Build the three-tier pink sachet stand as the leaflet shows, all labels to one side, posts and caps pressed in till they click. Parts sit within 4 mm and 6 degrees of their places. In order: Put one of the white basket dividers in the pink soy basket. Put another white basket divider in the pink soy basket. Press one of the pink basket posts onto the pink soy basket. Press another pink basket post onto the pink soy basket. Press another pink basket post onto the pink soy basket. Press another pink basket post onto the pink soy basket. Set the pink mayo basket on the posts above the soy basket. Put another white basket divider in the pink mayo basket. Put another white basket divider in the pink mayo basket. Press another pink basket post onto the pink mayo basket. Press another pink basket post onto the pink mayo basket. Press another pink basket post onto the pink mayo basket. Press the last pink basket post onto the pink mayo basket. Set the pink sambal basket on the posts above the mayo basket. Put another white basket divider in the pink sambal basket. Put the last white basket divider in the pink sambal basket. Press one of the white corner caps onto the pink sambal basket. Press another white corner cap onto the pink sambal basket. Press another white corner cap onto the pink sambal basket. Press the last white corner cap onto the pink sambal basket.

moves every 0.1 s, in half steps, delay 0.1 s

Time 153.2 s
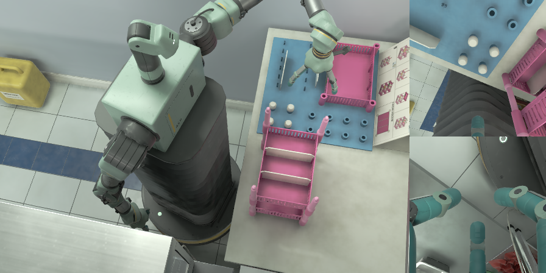C567 R388988351500600508600500498040t500472647i524514647m476514647e385860354 L573830440499600500575501434142t500586645i574457644m426457645e545771505

L590580582500462498500
L588580582500464498500
L586582580500464498500e502522496
L586584580500464498500
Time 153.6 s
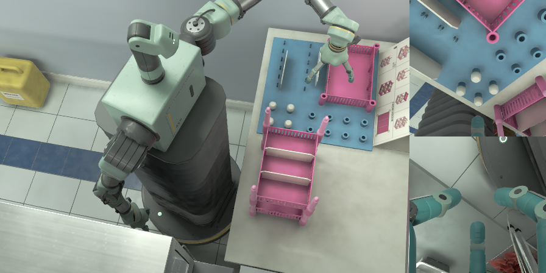C567 R388988351500600508600500498040t500472647i524514647m476514647e385860354 L589845455499600500588501453142t500586645i574457644m426457645e544776507

L582584576500464498500
L578582570502468498500
L564570556502474498500
L547556541500480496500
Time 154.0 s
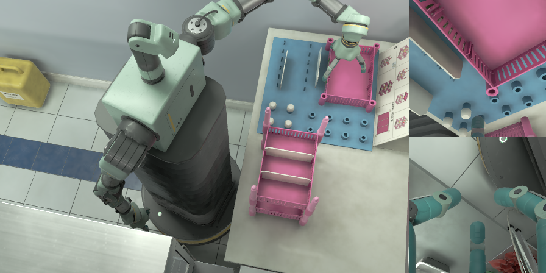C567 R388988351500600508600500498040t500472647i524514647m476514647e385860354 L602858467499600500595501470142t500586645i574457644m426457645e546779504

L525534523500488496500
L510516510
hold
hold
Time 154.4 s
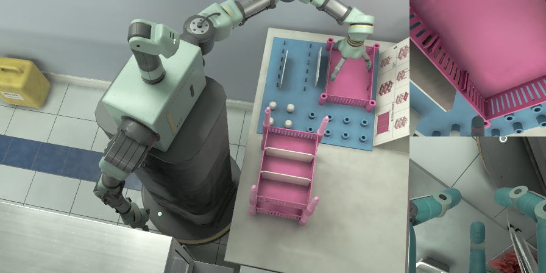C567 R388988351500600508600500498040t500472647i524514647m476514647e385860354 L609866473500600501598500479142t500586645i574457644m426457645e548784500

L498496498500500500500
hold
L496496498
hold
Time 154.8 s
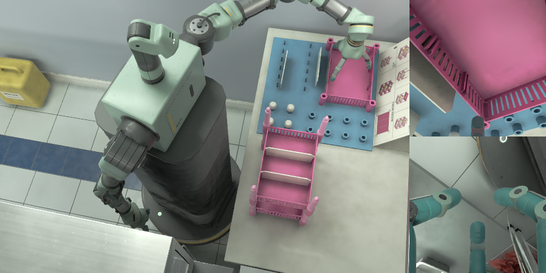C567 R388988350500600508600500498040t500472647i524514647m476514647e385860354 L609866473500600500598500479142t500586645i574457644m426457645e548784500

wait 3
L498496498
L498494498
hold
hold
